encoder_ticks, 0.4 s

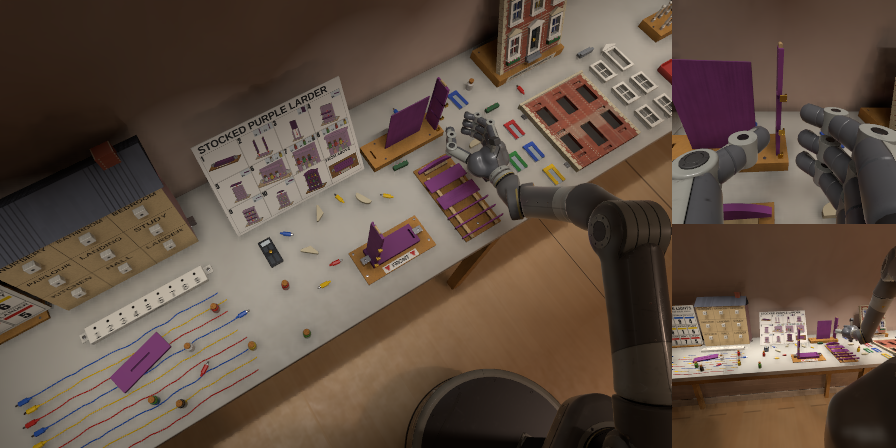R joints 56 68 4 85 -11 -63 116, 644 -613 133, 84 -51 -18, -52 -85 0, 30, tips 0 -28 176, 30 26 178, 0 26 178, -30 26 178. Torso joints 843. Base. Camera 524 227 1300, 20 -33 -92, -84 -54 0
2689,2827,2097,3011,1924,1331,3369,30,0,-28,176,30,26,178,0,26,178,-30,26,178,843,0,0,2048

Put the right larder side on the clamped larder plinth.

2666,2891,2094,2893,1909,1391,3372,30,0,-28,175,30,26,178,0,25,178,-30,26,178,843,0,0,2048
